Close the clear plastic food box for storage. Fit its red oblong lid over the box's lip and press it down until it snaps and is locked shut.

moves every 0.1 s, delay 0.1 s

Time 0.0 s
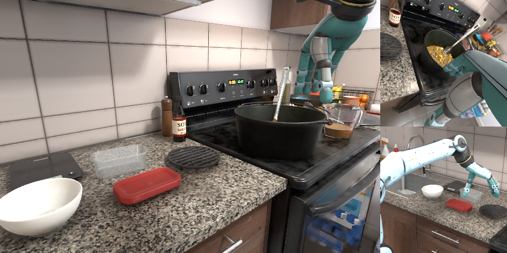C516 R568516376500600500512500599114t518487647i525624648m505625649r485625645l467623622e625479254

hold
R494503501500498500500t500503501i500496501m500496500r500496500l500497501
R484507502500495500500t500505501i500497501m500499500
R470513503500491500500t500516503i500492502m500495500
R457518504500488500500t500501500i500499500m500498500l500501500
R448522506500485500500l500501500
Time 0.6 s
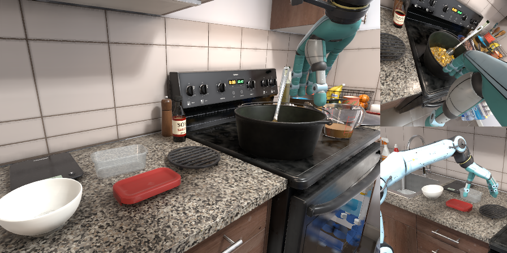C516 R564518377500600500508500600109t518494649i525620650m505622649r485621645l467620623e625479256

R444524506500484500500
R442525507500483501500
R442525506500483501500i500501500
R441525507500483501500
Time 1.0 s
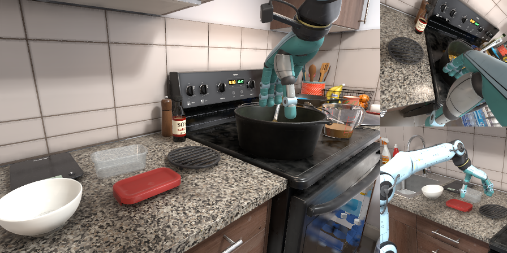C516 R548525378501600500491500600111t518491648i525620649m505620649r485621645l467621624e622478263

R441524507500483501500
R441525507500484501500
R441525506500483501500
R442525506500483501500
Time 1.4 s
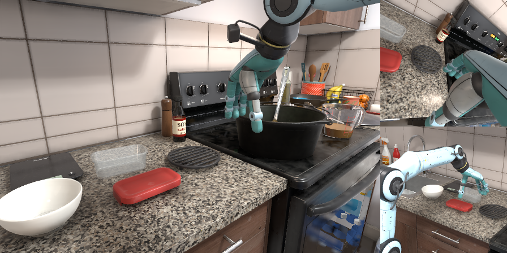C516 R529533380501600500473500596111t518491648i525621649m505620649r485621645l467621624e615478272

R441525507500483501500
R442525507500483501500
R441525507500483501500
R446523506500485501500
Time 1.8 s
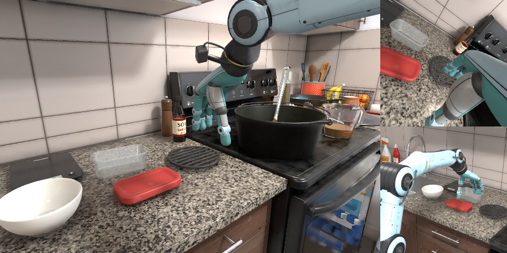C516 R510541382501600500456501590111t518491648i525621649m505620649r485621645l467621624e606479281

R452520506500487502500
R463516505500490502500
R473511504500492501500
R483507502500495501500
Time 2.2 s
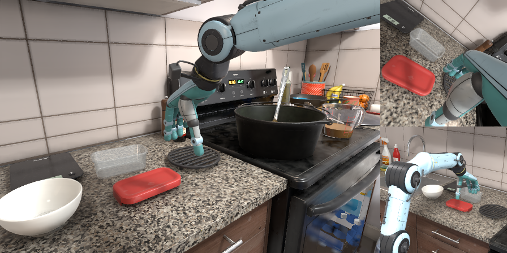C516 R494548383501600500442501582111t518491648i525621649m505620649r485621645l467621624e596481289

hold
hold
hold
hold
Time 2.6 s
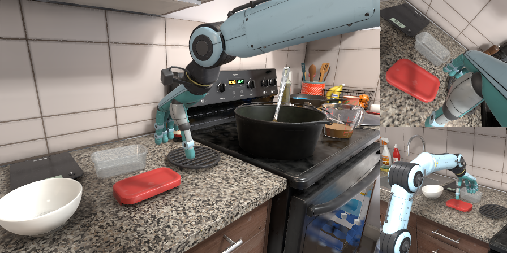C516 R490550383500600500439500579111t518491648i525621649m505620649r485621645l467621624e594482291

R486502500
R472506499
R457517498
R453527497
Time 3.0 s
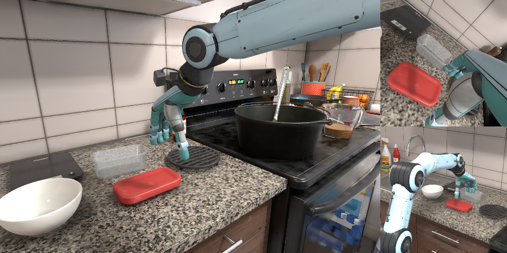C516 R485551383500600500439500579111t518491648i525621649m505620649r485621645l467621624e592482292

R459539497
R471546498
R484546499
R493541499
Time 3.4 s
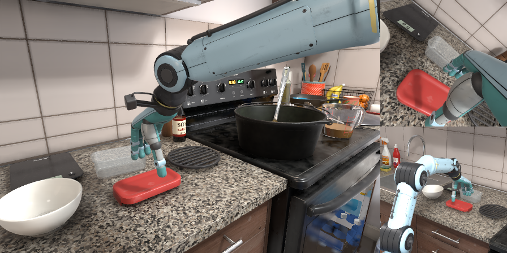C516 R473563382500600500439500579111t518491648i525621649m505620649r485621645l467621624e582486297

R498531500
R500521499
R500513500
hold
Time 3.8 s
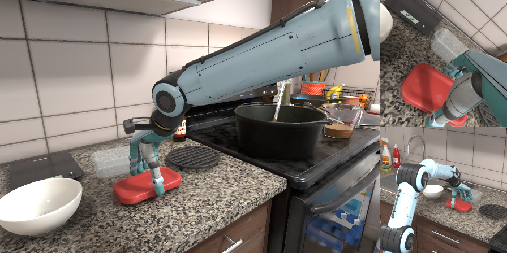C516 R472573382500600500439500579111t518491648i525621649m505620649r485621645l467621624e579488299

hold
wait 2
Rt500504500i500497500m500497500r500497500
Rt500508500i500494500m500493500r500493500l500497501
Rt500510500i500491500m500490500r500490500l500495503
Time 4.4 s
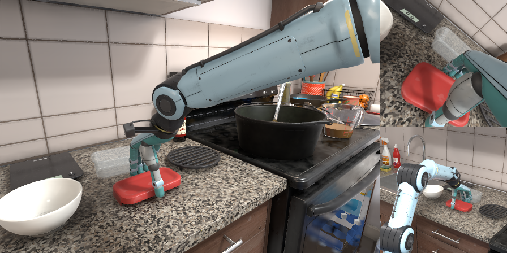C516 R472574382500600500439500579110t518492648i525620650m505620649r485621645l467621624e579488299

Rt500511500i500491500m500489500r500489500l500494503
Rt500505500i500491500m500495500r500495500l501495503
Rt500508501i500500501m500499500r500499500l501496502
Rt500518501i500498501m500499500r500499500l500496502
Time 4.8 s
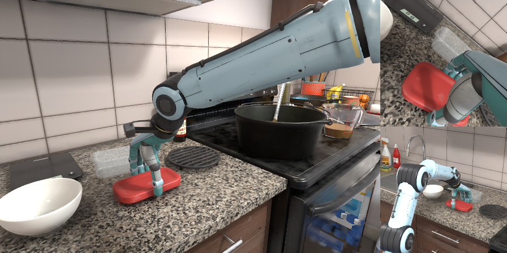C516 R472574382500600500439500579094t518499648i525610649m505610649r485610645l467615627e579488299

Rt500525501i500494501m500497500r500498500
R500496500t499522501i500491501m500494500
R500488500t499521500i500489501m500492500l500499500
R500476500
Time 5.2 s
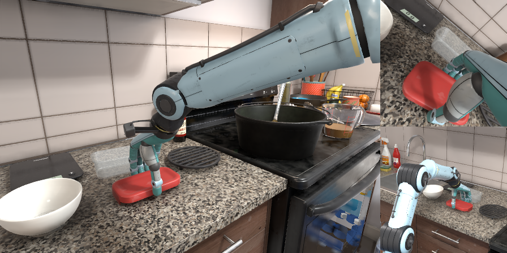C516 R472574382500600500439500579092t519503648i525613650m505613649r485612644l467611628e579488299

R500462500501503500500
R497453503501505501500
R493450508501507501500
R485457517502507501500
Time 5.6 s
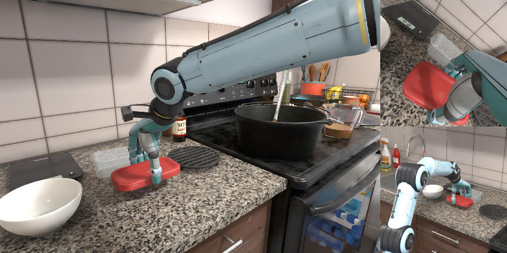C516 R472564382500600500441499580092t519502648i525612650m504612649r485612644l467610628e580487297

R477470527502508501500
R473485531502507501500
R475495530501506501500
R481500522501505500500
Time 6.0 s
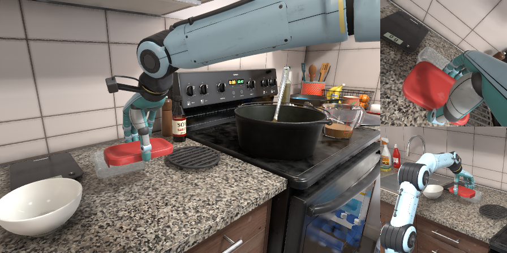C516 R465553389499600502447497585092t519502648i525612650m504612649r485612644l467610628e574489301

hold
hold
R499500502t498521500m501493500r501496501
hold
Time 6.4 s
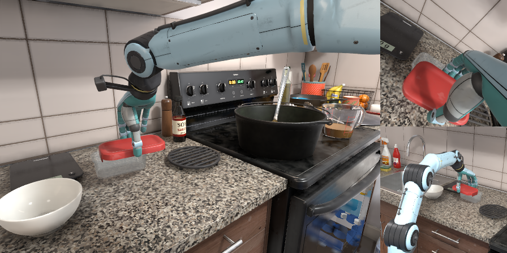C516 R460553395499600503451497587092t519502648i525612650m504612649r485612644l467610628e569492305

hold
R489501507507499504500
R477503514512499507500
R469506523514499507500r500497500
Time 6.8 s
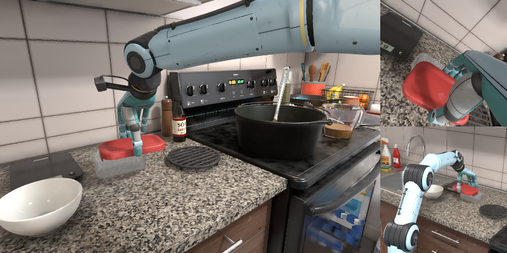C516 R460553396498600504451495587092t518502648i525612650m505613649r485613645l467610628e568492305

R469509529511499506500
R475512529
R482515525
R490516517
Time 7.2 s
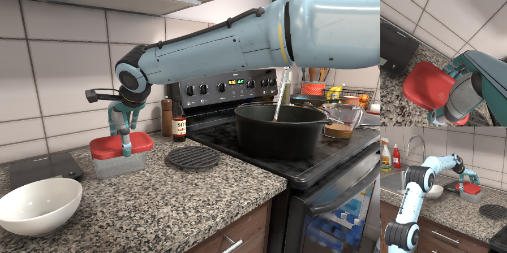C516 R450555404491598516451481585092t518502648i525612650m505613649r485613645l467610628e563496309

R495514511
R497511507
R497508506t501520500i499490501
R497505506498500499500
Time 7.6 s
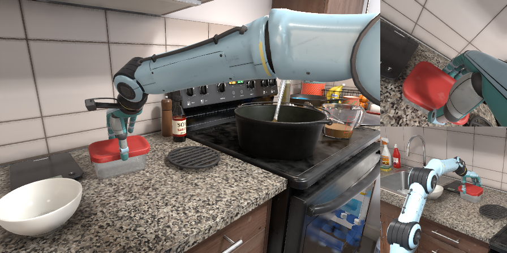C516 R447560408490598517451480585092t517502648i525612650m505613649r485613645l467610628e560499312

R497504505495500497500
R498504505492500495500
R498505504490500494500
R498505504490500494500
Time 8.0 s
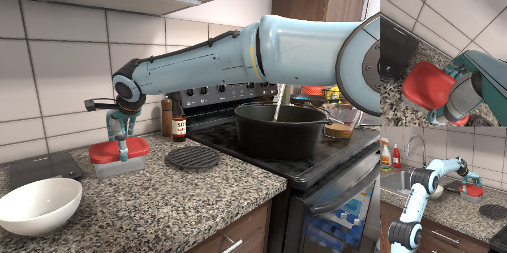C516 R446562410493599513451485586092t518502648i525612650m505613649r485613645l467610628e557501315

R498506503490500495500
hold
R499503501496500498500
hold
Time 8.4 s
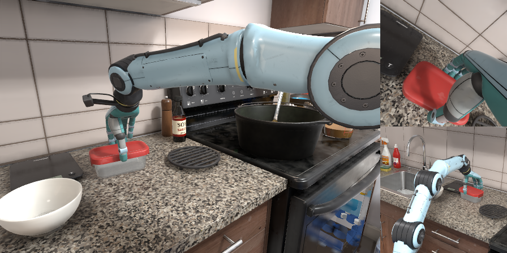C516 R446564411499600503450497587092t518502648i525612650m505613649r485613645l467610628e553505319

R500501500
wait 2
Rt500510501i500495501m500496500r500498500
Rt499500500i500499500m500499500r500499500
Rt500499500i500501500m500501500r500501500l500501500
hold
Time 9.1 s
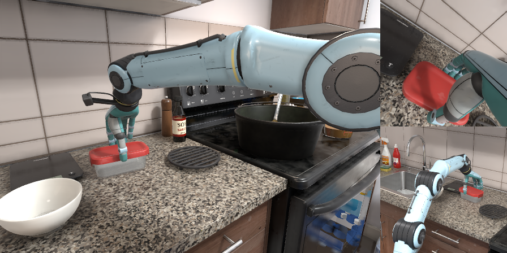C516 R446564411500600502450499587094t518501648i525613650m505613649r485613645l467610628e552506320

Rt501500500i500501500m500501500r500502500l500501500
Rt500499500i500501500m500501500r500502500l500501499
Rt500495500i500504500m500505500r500505500l500504498
Rt500492500m500505500l500505498
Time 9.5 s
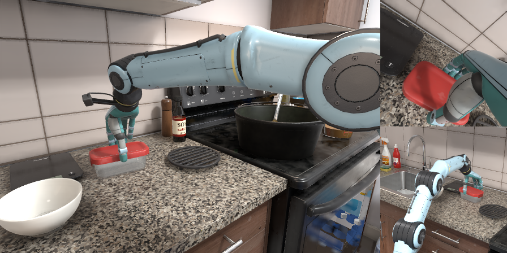C516 R446564411500600502450499587098t518499648i525615650m505615649r485615645l467610628e552506320

Rt500494500i500504500m500503500l500508497
Rt500498500l500508496
R500492500i500500499l500505498
R500480500i500498500
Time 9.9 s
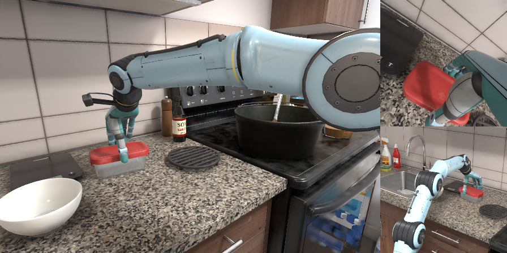C516 R446564411500600502450499587109t518493648i525620650m505619649r485619645l468616626e552506320

R502473496500500499500
R506475488500500498500
R511483478501500497500
R516491468501501496500
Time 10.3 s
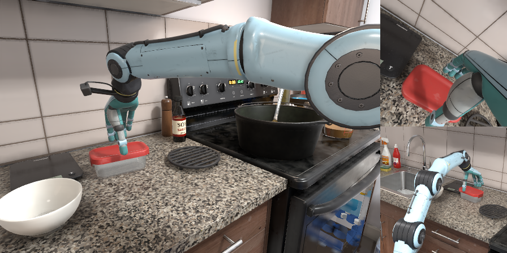C516 R447557409501600502450499587107t518493648i525618649m505619649r485619645l467619624e552505319

R517499467502501496500
R514506471501501496500
R510512481501500496500
R505514490
